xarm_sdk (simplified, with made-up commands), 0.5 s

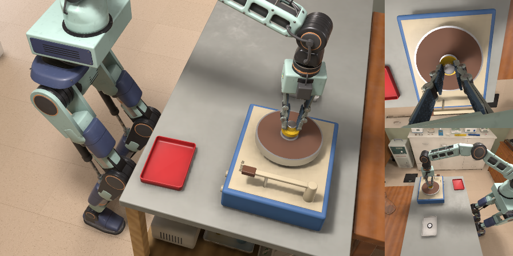R 683 -161 943, 1 0 -100, 98 20 0, 24. Base. Camera 667 -1010 1822, -19 64 -75, 95 30 1
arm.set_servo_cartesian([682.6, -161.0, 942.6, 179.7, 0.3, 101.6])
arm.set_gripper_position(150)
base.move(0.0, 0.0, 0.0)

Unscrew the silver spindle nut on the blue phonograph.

arm.set_servo_cartesian([682.0, -164.4, 941.7, 180.2, 0.6, 153.6])
arm.set_gripper_position(90)
base.move(-0.1, -0.1, 0.0)
